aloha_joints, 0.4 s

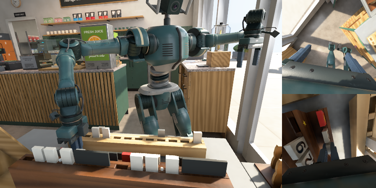R joints 54 90 -82 88 -89 61 -60, 331 -575 63, 1 0 -100, -83 55 -1, 11. L joints 97 60 -79 121 -78 103 -118, 374 238 307, 0 0 -100, 0 -100 0, 110. Torso joints 405. Base. Camera 839 -545 414, -87 38 -30, 42 91 -5
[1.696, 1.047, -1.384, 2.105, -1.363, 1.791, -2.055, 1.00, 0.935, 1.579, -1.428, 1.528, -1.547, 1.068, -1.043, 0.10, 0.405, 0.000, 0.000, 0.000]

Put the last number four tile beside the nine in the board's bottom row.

[1.696, 1.047, -1.384, 2.104, -1.362, 1.791, -2.054, 1.00, 0.935, 1.578, -1.428, 1.522, -1.538, 1.069, -1.051, 0.23, 0.405, 0.000, 0.000, 0.000]
